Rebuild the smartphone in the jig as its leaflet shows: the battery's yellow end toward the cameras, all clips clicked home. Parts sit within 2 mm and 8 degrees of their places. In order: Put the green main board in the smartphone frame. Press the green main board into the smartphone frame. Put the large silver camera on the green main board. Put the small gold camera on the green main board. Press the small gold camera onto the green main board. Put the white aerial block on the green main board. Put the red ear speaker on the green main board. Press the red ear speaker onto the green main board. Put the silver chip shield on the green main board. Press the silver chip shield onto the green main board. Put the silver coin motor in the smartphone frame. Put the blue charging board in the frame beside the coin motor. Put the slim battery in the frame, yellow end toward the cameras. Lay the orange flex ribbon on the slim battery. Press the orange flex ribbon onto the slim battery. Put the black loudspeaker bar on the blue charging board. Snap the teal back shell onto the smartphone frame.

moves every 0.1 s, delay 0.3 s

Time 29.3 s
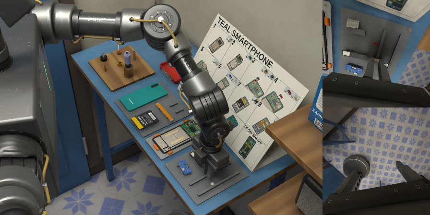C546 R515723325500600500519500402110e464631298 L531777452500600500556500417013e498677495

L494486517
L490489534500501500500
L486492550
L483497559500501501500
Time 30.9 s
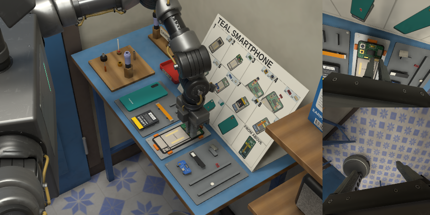C546 R515723325500600500519500402110e464632298 L520774489500600500554500416013e493669531

L500505500
L500506500
L500506500
L500508500
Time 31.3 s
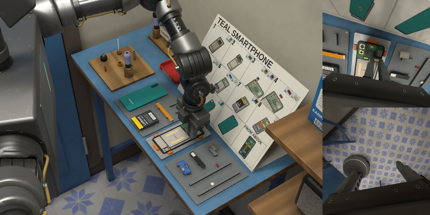C546 R515723325500600500519500402110e464632299 L520775489499600500555500416013e493670530

hold
L500507500
L500504500
L500500500
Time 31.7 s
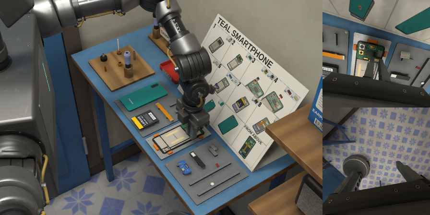C546 R515723325500600500519500402110e464632299 L520776489500600500555500416013e494670530

hold
hold
hold
hold
hold
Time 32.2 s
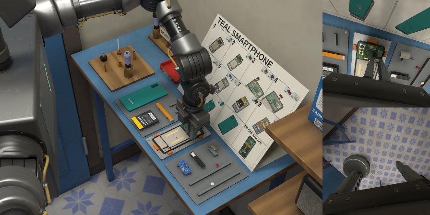C546 R515723326500600500519500402110e464632298 L520776489499600500555501416013e493670530

L500500500500500500510
L500500500500500500504
hold
hold
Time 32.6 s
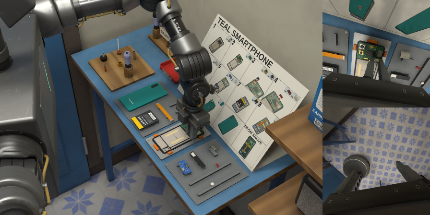C546 R515723325500600500519500402110e464632299 L520776489499600500555501416013e493670530

hold
hold
L500496500
L500490500
L502487497500496500500
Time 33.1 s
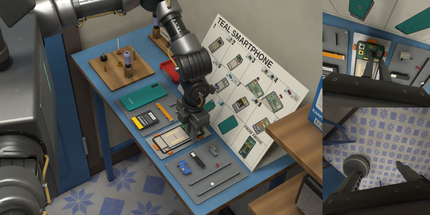C546 R515723325500600500519500402110e464632299 L520776489499600500555501416017e494670530

L504489493500489500500
L509492486500480500500
L514493479500470500500
L518495474500463500500e507505477
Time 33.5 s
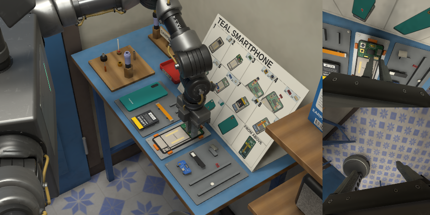C546 R515723325500600500519500402110e464632299 L521772488499600500558501418017e493668531

L519497473500460500500
L519500473501459499500
L519502473501459499500
L519504472500459499500
